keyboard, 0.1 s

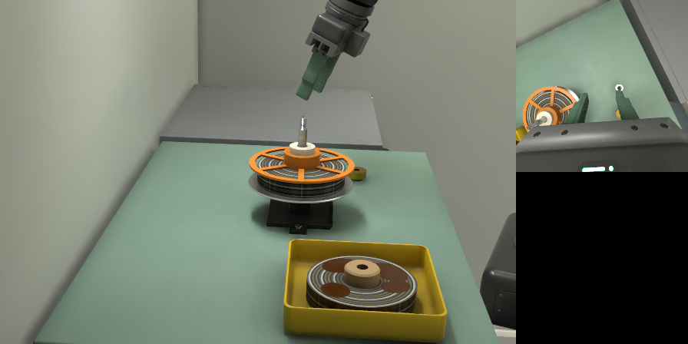R 89 285 1162, -35 93 15, 42 1 91, 47. Camera 441, 1 34 94, 100 -2 0

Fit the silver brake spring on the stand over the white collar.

> d2 f18 w13 e2
